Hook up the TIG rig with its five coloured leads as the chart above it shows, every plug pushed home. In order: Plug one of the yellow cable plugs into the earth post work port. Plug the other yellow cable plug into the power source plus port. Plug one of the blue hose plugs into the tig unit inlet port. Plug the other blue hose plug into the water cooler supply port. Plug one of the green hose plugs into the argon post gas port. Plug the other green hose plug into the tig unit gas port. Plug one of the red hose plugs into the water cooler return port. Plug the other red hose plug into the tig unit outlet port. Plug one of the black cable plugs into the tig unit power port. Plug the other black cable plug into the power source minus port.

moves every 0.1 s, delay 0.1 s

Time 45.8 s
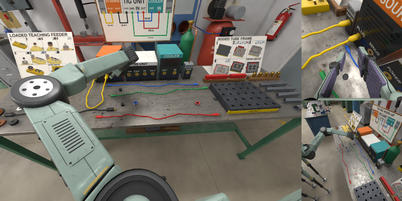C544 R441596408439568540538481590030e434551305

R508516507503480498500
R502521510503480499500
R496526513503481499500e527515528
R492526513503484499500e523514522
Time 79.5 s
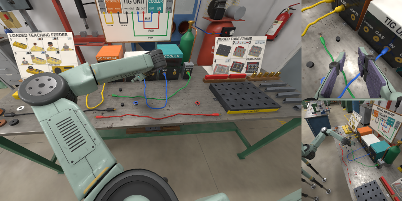C544 R474593390451569552558481580029e432550303

R452516487502486499500
R455522487503485499500
R459529488503485499500e488506486
R464531490502485499500e491506490
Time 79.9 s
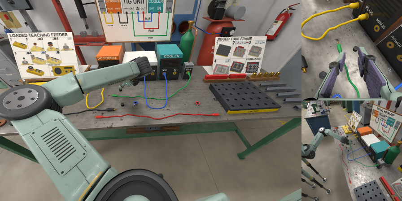C544 R455601385442569544540477589029e425553295

R472527492502488499500
R482520495502492499500
R491510497501496500500
hold
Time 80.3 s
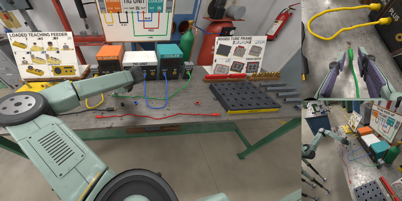C544 R446610382438568538528474592029e423557294

hold
hold
hold
R497506503500496500494
R494512507500492500500
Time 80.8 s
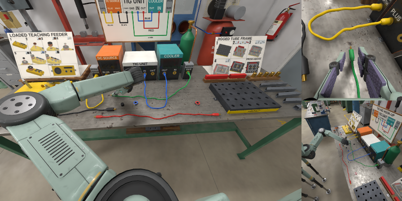C544 R446610383437568538528474593029e423557295

R493516508500491500500
R495516507500494500500
R496514505500497500500
R498513504
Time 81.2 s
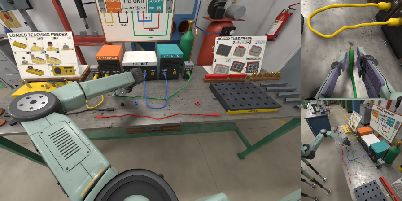C544 R444616386434568531518474595023e426561299

R499508502
hold
hold
R500500500500500500476
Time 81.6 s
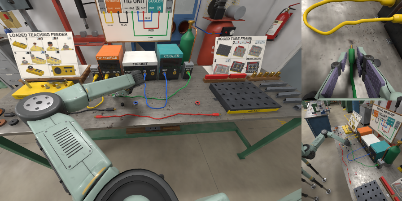C544 R443619386434568530517474595023e426562300

hold
hold
hold
hold
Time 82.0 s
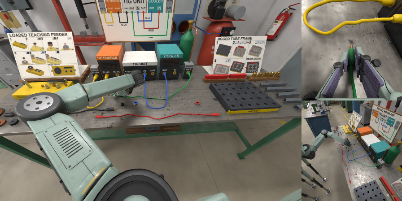C544 R443619386434568530517474595015e426562300

hold
hold
hold
hold
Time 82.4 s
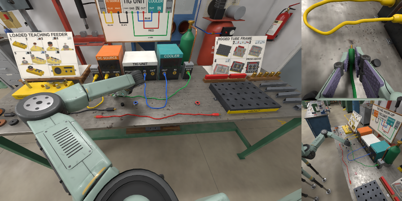C544 R443619386434568530517474595014e426562300

hold
R500494501499504500500
R501488502498510500500
R501482502498515501500
R502479503497518501500
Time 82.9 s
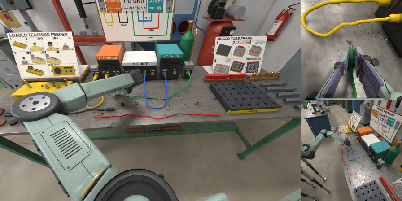C544 R443616387436569535526476594014e424559296

R501476504496519502500
R502476504497519501500
R503477504497520502500
R504479505497520502500
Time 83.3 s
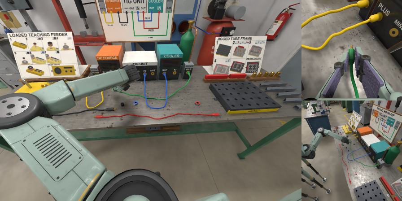C544 R444606388446569548551481584014e420554288

R507480507497520502500
R509481508497520502500
R512483509498520503500
R515484511498520503500
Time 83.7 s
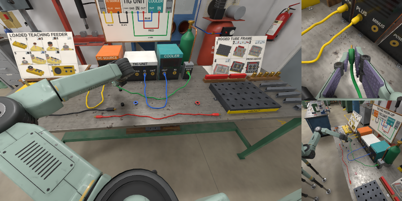C544 R447598391459570558573487567014e419551282

R519488513498520503500
R525491516498520503500
R532496520499520503500e506499512
R539500524499520504500
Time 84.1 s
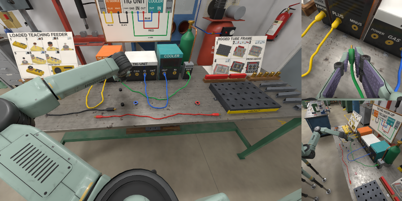C544 R456593397474571566590493543014e420550284

R540505528499519504500
R538511530499518503500
R528517530500515502500
R518521528500512502500
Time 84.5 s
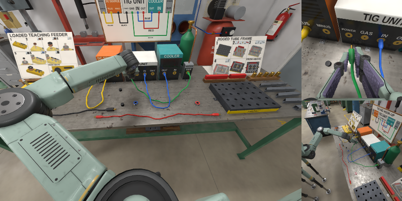C544 R472596409488571570598498518014e425554295

R510521524500508501500
R505518518501505501500
R501511510
R500503504
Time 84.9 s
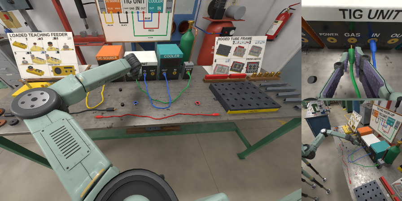C544 R476604418495570571600500507014e427559301

hold
hold
R499501503499501500500
R499501506499502500500
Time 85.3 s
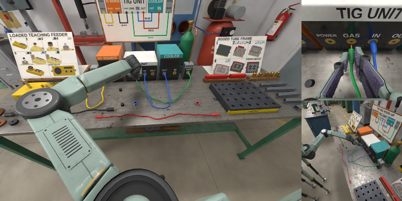C544 R476604419495570571600500507014e428560301

R499500507
R500500506
R500500505
R500500505
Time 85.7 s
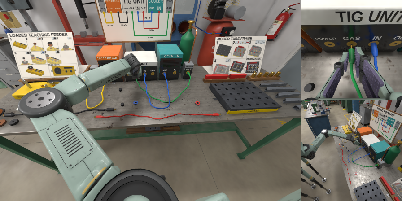C544 R476605422496571570600500506014e429560303

R500500505
R500500504
R500500503500500500500
R500500503
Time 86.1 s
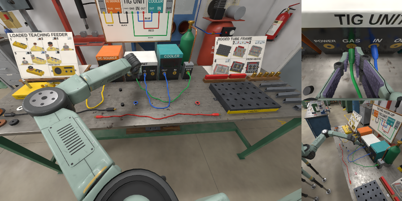C544 R476605423496571570600500506014e430560304

hold
hold
R499500505
R499500508
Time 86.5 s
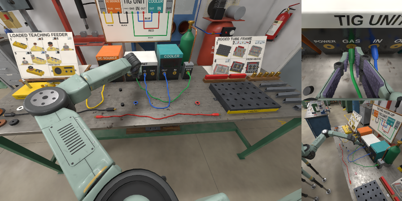C544 R476605424496571570600500506014e430560304

R498501510
R497501510
R497501512
R497501513
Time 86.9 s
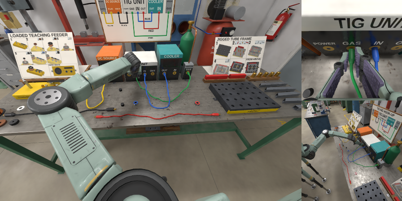C544 R475605426496572569600500506014e431561306

hold
R498500508
R499500505
R500500501
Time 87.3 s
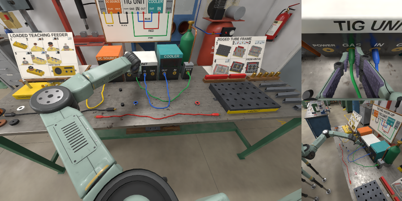C544 R475605426496572569600500506014e431561306

R500499499
R501499498
R501499498
hold
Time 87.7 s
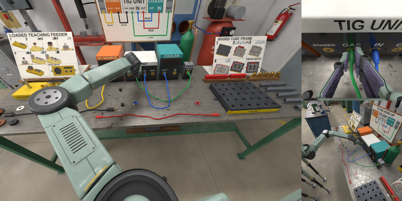C544 R475605425495571570600500506014e431561305

hold
R501499498499500500515
hold
hold
hold
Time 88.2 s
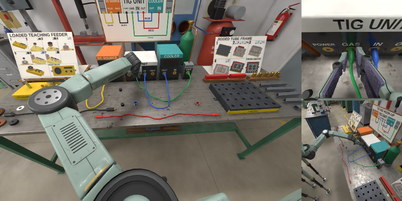C544 R476605425495571570600500506026e431561305

hold
hold
R500494496
R500484490500501500500
R506475482500504499500
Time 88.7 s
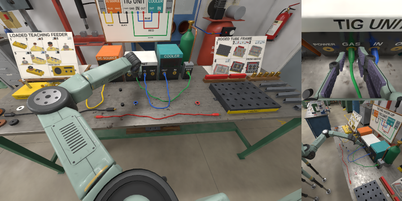C544 R476603424496571570600500506029e430559304

R514471474500507498500
R526474470500512498500
R536484469500516497500
R542494470500519497500
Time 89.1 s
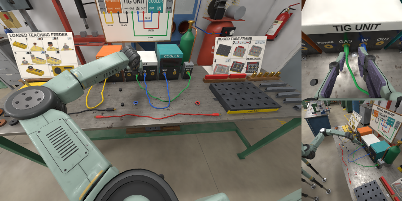C544 R483592413506571570600498493029e426556297

R545500471499520497500
R546503471499520497500
R547504472498520496500
R546505472498520496500
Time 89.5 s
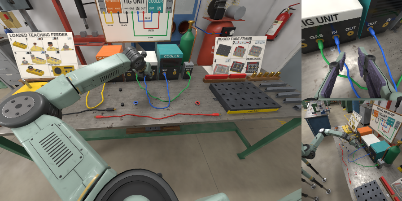C544 R501592401527571565594494467029e423560295

R547505472498520496500
R548506472498520497500
R546505473498519497500
R547505472498520497500
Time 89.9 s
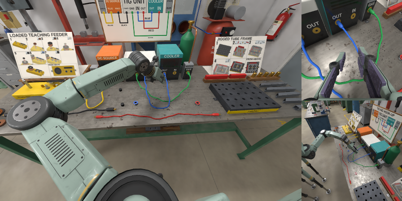C544 R520594390547571553581489442029e425565299

R547504472498520497500
R545504473498519498500
R545504474497519498500
R546505473497519498500
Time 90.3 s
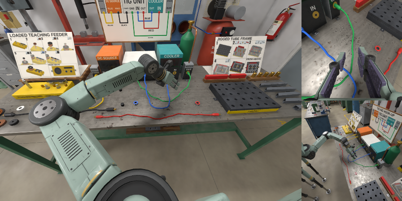C544 R540596378562570535562485423029e430571307

R546505473497519498500
R546505473497519498500
R546505474497519498500
R546508474497518499500
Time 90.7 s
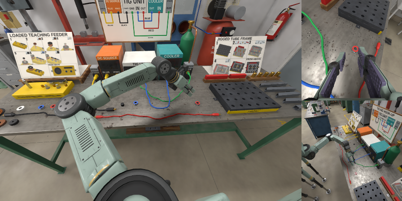C544 R559598367571569514538480410029e441576317

R544513474497517499500
R544517474497517499500
R542521475498516499500
R536521479498512499500
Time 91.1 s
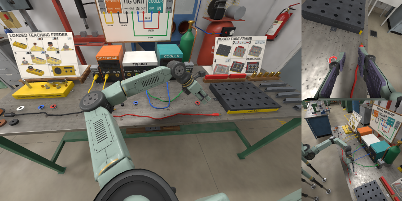C544 R578604357572569493514476404029e455582326

R526517485499508500500
R515510492499505500500
R506505496
hold
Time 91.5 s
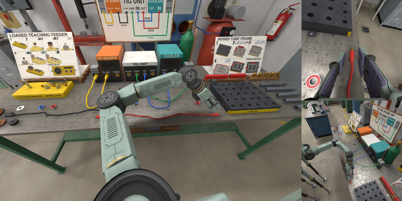C544 R588610351571568483503474404029e461585329

hold
hold
R503507499500500500494
R505514497
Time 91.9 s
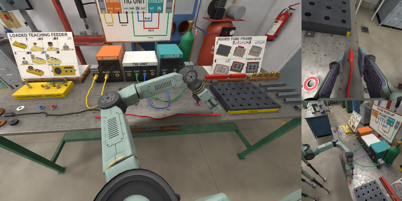C544 R588610351571568483503474404029e461586329

R506517496
R504514497
R503513497
R502511497
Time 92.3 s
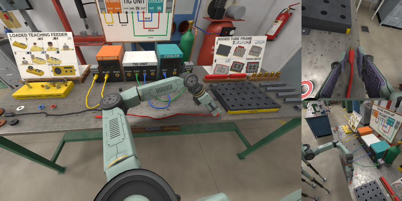C544 R590617350571568483503474404023e462588330

R501506498
hold
hold
R499500500500500500476
hold
